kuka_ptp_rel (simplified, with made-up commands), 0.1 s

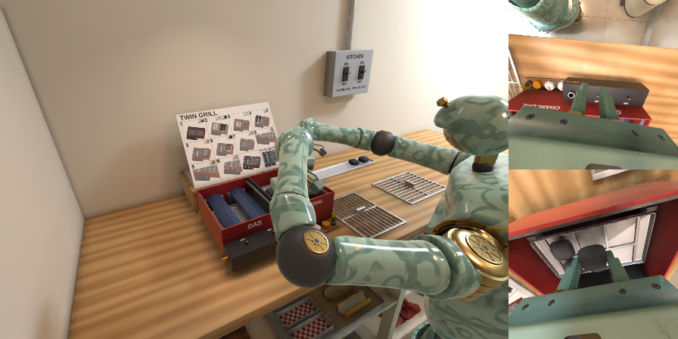R joints 110 3 -77 54 126 -110 17, 645 14 123, 8 22 -97, -94 34 0, 46. L joints 127 55 -87 109 158 -132 77, 479 264 180, 0 -1 -100, 48 88 -1, 21. Torso joints 192. Base. Camera 142 755 606, 63 -65 -43, -73 -68 -4

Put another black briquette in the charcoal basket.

R: PTP_REL {A1 -1.01, A2 0.32, A3 -0.26, A4 0.85, A5 -1.06, A6 0.86, A7 -0.09}
R: GRIP(36.5)
L: PTP_REL {A1 0.02, A2 0.06, A3 0.01, A4 0.06, A5 0.01, A6 0.00, A7 0.01}
